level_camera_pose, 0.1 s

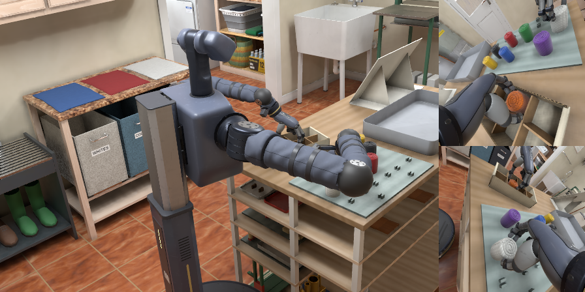R 328 892 1443, 1 100 0, -8 1 100, 50, tips 15 12 125, 24 77 125, 6 76 126, -10 41 66, -21 39 60. L 211 896 1741, 0 100 0, -97 0 24, 55, tips 15 -12 124, 24 -82 126, 6 -81 125, -10 -42 56, -22 -42 51. Base. Camera 973, -4 45 89, 100 9 0
R582723611501600500492501600050t500500500i500500500m500500500r500500500l500500500 L553724685500600500403500524055t500500500i500500500m500500500r500500500l500500500 B500500500

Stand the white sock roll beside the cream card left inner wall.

R582723611501600500492501600033t500511499i499495499m500497498r500500498l500500498 Lr500501506l501502504
